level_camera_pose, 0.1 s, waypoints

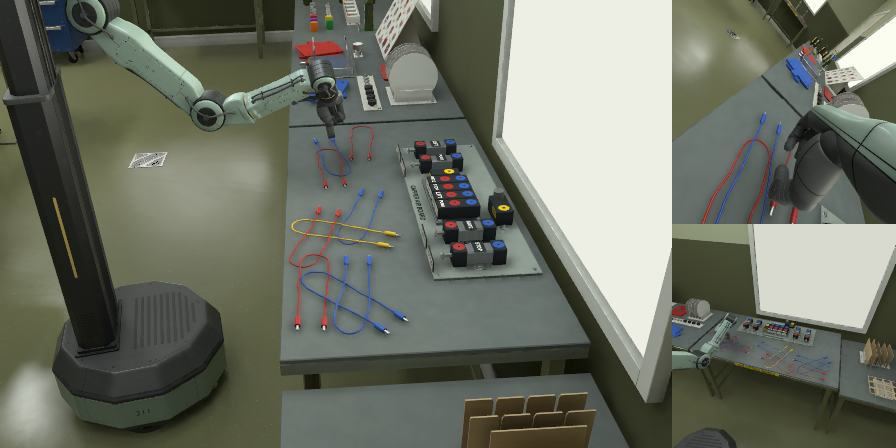R -42 831 1955, 18 98 0, -1 0 100, 15, tips 22 32 128, 23 80 130, 8 53 89, -14 49 80. Base. Camera 906, -2 51 86, 100 4 0
R490708739518598500499500600015t500500500i500500500m500500500r500500500 B500500500

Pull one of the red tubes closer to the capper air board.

R492717752516599501494500600015
